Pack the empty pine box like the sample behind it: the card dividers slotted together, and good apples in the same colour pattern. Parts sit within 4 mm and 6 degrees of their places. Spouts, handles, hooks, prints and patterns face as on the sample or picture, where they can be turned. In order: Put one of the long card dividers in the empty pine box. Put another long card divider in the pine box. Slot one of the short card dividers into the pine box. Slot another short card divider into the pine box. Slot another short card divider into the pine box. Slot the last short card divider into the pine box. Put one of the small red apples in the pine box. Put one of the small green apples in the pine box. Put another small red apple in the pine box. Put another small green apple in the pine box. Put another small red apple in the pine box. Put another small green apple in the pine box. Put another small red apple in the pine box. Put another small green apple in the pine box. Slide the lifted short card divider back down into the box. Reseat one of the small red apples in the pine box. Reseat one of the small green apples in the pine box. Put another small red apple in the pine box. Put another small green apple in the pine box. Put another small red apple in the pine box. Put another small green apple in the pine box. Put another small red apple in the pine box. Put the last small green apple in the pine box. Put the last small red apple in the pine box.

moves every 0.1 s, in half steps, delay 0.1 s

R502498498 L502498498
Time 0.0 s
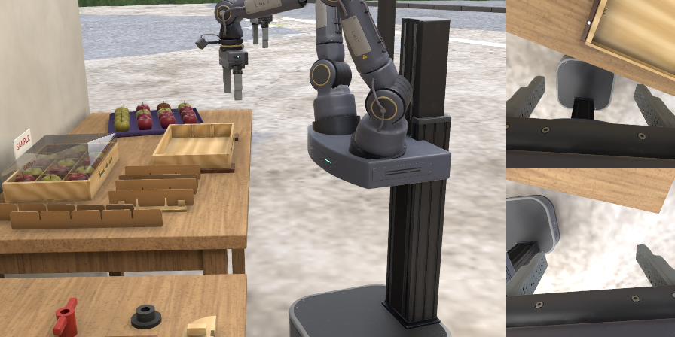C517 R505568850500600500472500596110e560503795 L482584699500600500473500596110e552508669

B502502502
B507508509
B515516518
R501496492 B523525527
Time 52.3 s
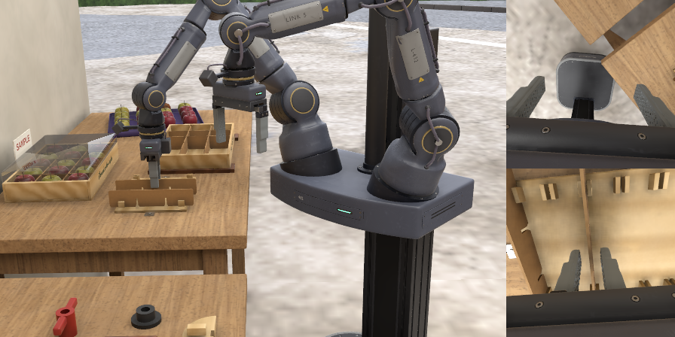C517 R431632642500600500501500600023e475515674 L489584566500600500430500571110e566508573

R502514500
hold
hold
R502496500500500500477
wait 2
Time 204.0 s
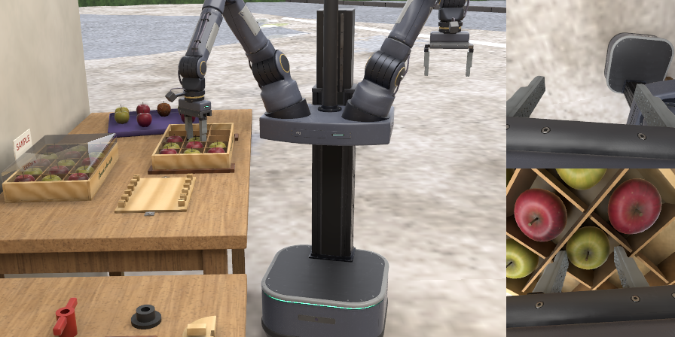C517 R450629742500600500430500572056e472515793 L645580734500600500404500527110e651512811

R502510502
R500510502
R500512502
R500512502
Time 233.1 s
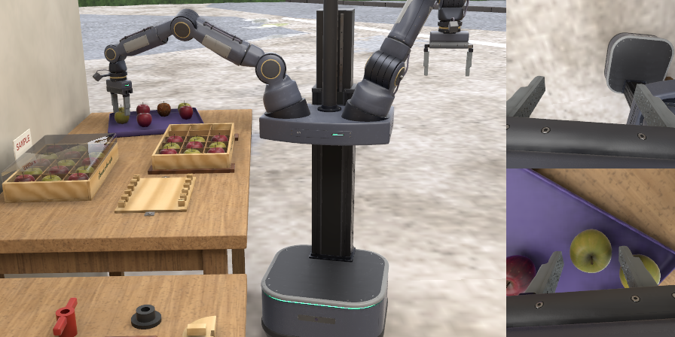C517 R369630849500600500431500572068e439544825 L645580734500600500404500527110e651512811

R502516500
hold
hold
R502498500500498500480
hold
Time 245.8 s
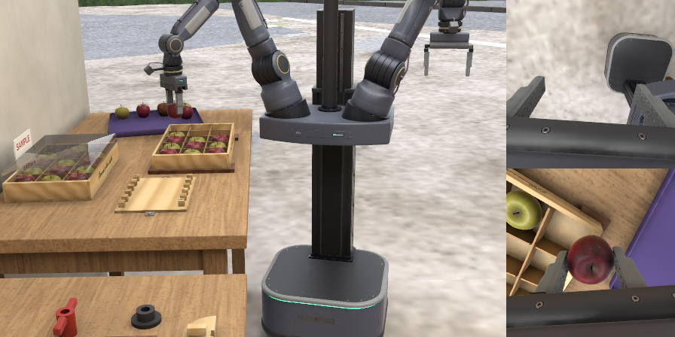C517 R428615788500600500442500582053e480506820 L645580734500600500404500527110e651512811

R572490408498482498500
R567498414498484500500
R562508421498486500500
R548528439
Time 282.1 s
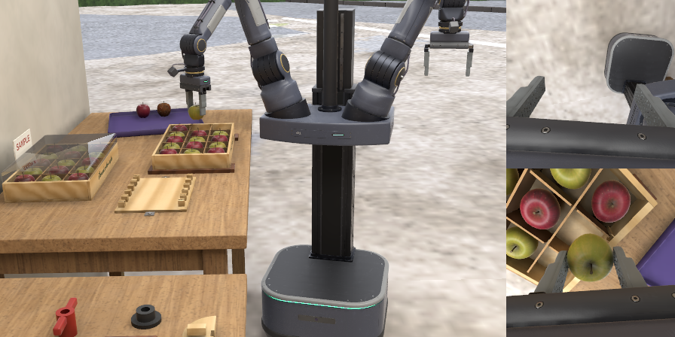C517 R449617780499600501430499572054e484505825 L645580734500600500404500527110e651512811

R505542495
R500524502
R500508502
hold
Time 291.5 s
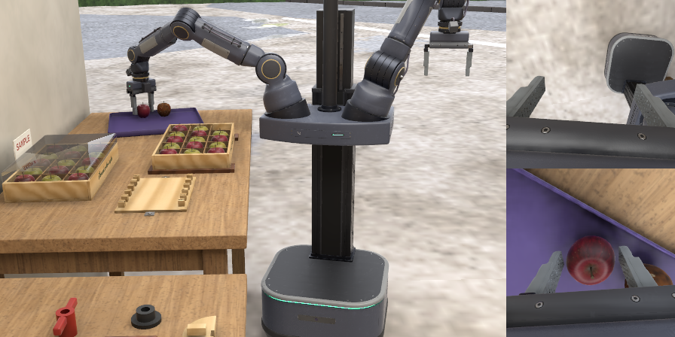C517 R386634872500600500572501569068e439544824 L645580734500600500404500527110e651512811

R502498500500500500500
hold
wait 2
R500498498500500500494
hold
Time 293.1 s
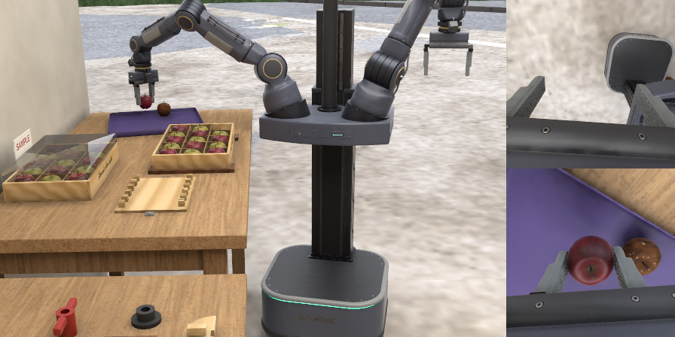C517 R391622866499600500572500570053e444535820 L645580734500600500404500527110e651513811

R575482415
R577488413
R577490413
R577490413e582440495
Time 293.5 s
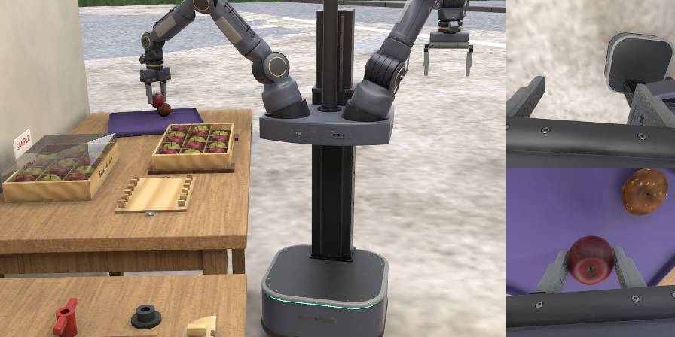C517 R406619849499600500572500569053e458520813 L645580734500600500404500527110e651513811

R577490413
R577490415
R577490413
R577490411
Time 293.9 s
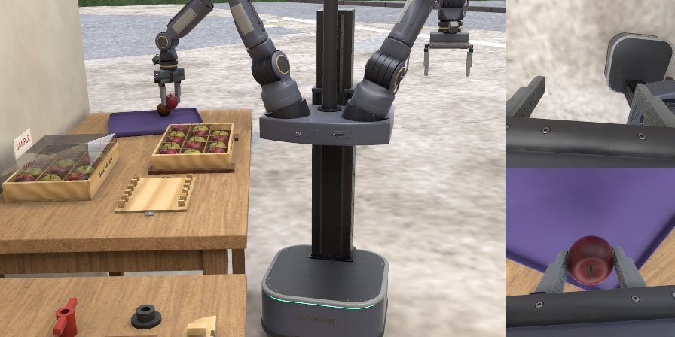C517 R421617832500600500572500569053e476508815 L645580734500600500404500527110e651512811

R577492411
R575492413
R574490417
R575488415
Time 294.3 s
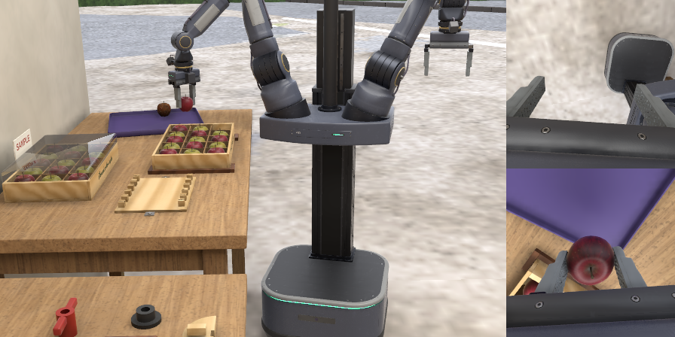C517 R435616816500600500572500570053e489505839 L645580734500600500404500527110e651512811

R575490413
R575490413
R574492417
R575494415
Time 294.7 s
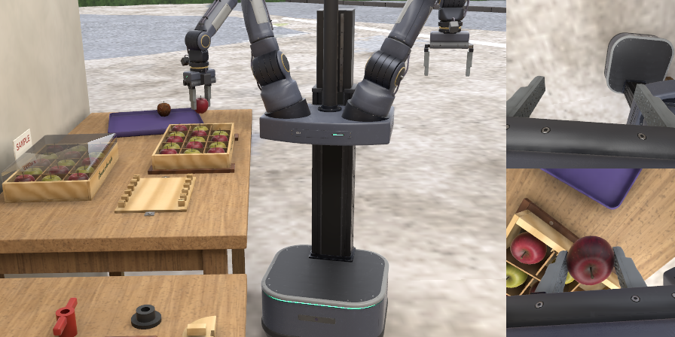C517 R452614797499600500572500570053e491506844 L645580734500600500404500527110e651512811

R572502419
R563514427
R548532443
R532548463
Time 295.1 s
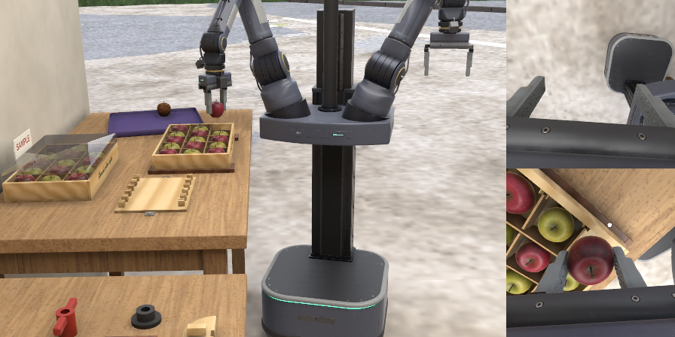C517 R466615781499600501572500570053e487505837 L645580734500600500404500527110e651512811

R517550483
R505542495
R500524500
hold
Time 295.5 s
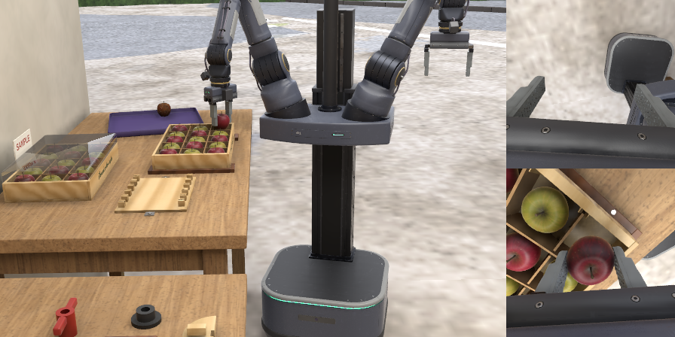C517 R469625778500600500572500570053e484505824 L645580734500600500404500527110e651512811

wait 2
R500498502
hold
R497500504
hold
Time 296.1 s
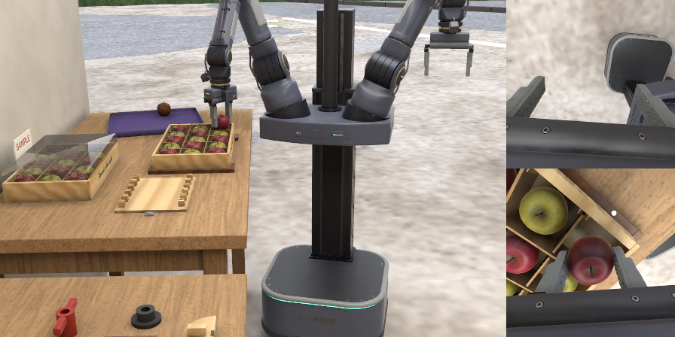C517 R469625778500600500572500570053e484505823 L645580734500600500404500527110e651512811

hold
hold
R500502500
R500506500
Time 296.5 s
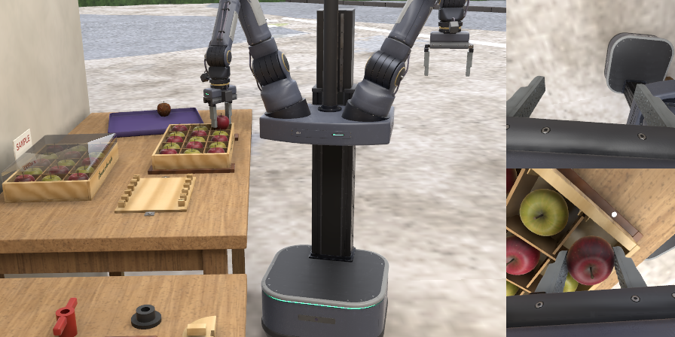C517 R469625778500600500572500569053e484505823 L645580734500600500404500527110e651512811

R500510500
R500510500
R500510502
R500510502
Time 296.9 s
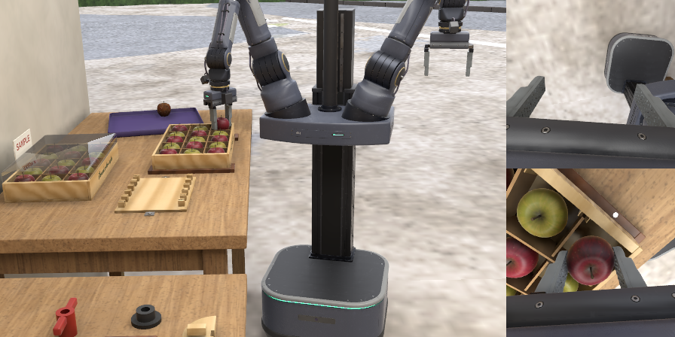C517 R469628778500600500572500569053e483505820 L645580734500600500404500527110e651512811

R500512500
R500512500
R500510500
R500510502
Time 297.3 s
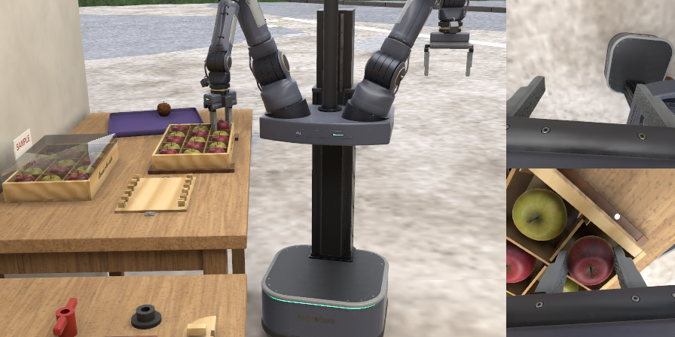C517 R468630778500600500572500570053e483505817 L645580734500600500404500527110e651512811

R502512502
R502512502
R500510502
R500508502500500500510
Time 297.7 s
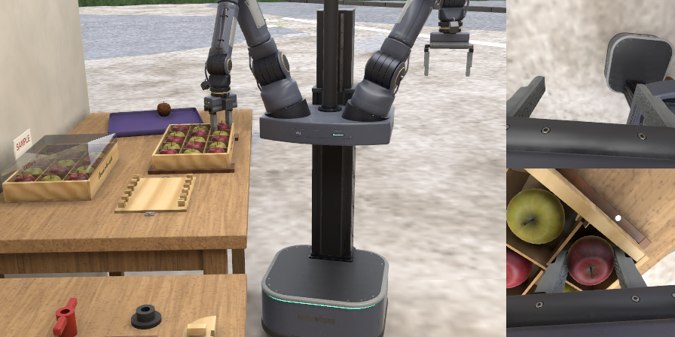C517 R469633778500600500572500570053e482506814 L645580734500600500404500527110e651512811

R500504500500500500503
hold
hold
hold
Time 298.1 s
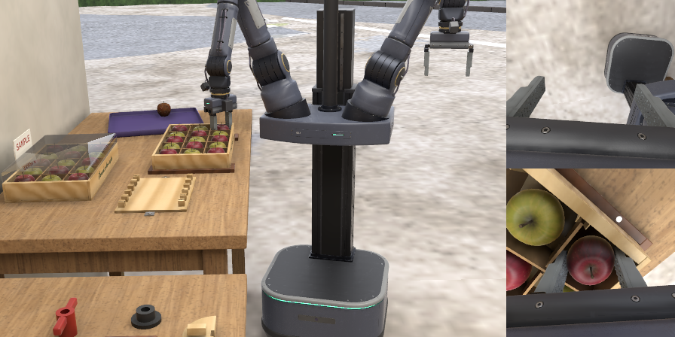C517 R469633778500600500572500570059e481506812 L645580734500600500404500527110e651512811

hold
hold
hold
R500480502
R500458502
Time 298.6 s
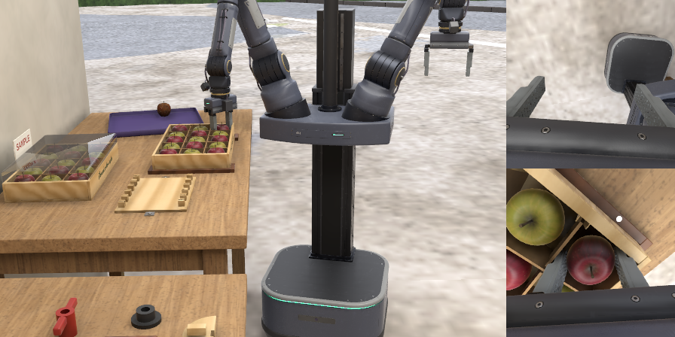C517 R469633778500600500572500570056e481506812 L645580734500600500404500527110e651512811

R500430500
R502410500
R504398501
R510398502
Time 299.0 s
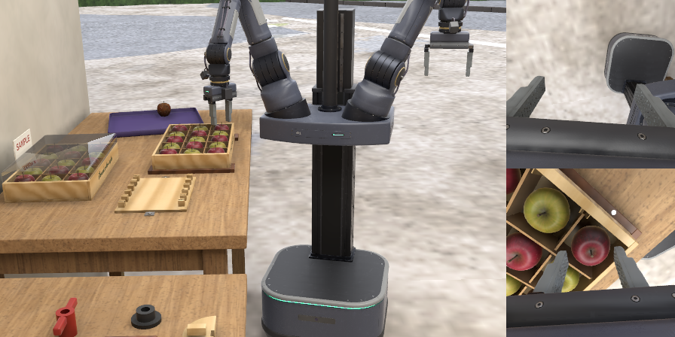C517 R469621777500600500572500570056e485505828 L645580734500600500404500527110e651512811

R522408502
R530422501
R533444499
R527466498
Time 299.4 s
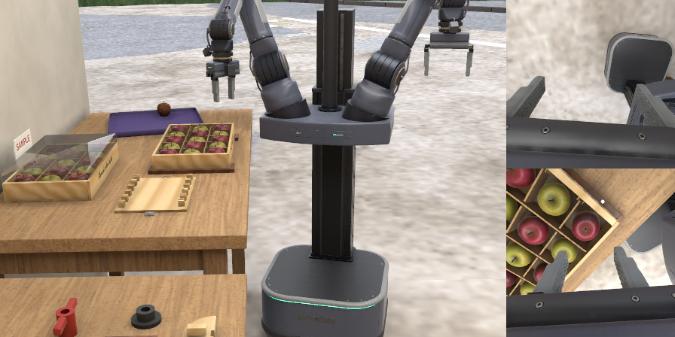C517 R472604778500600500572500570056e488507846 L645580734500600500404500527110e651512811

R516484501
R506494501
hold
hold
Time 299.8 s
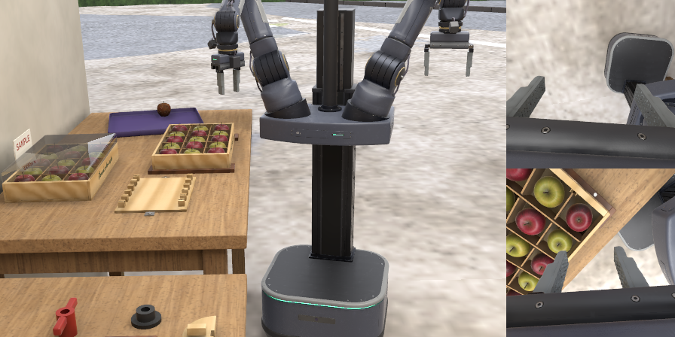C517 R476597778500600500572500569056e488508849 L645580734500600500404500527110e651512811

hold
hold
hold
hold
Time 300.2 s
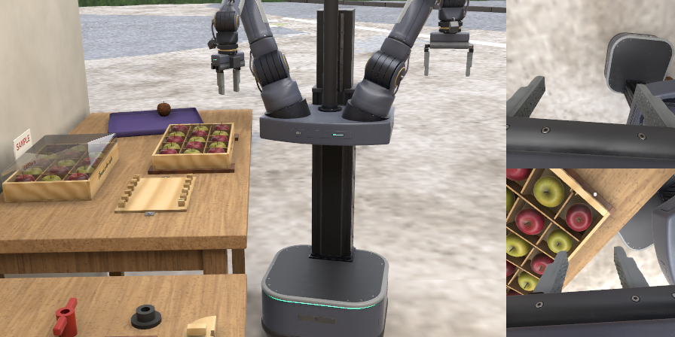C517 R476597778500600500572500570056e488508849 L645580734500600500404500527110e651512811

hold
hold
hold
hold
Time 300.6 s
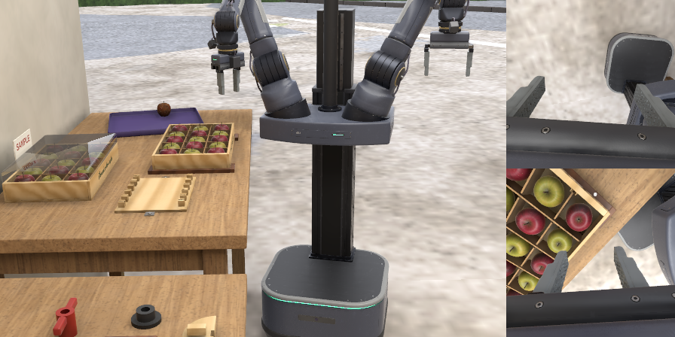C517 R476597778500600500572500570056e488508849 L645580734500600500404500527110e651512811

done
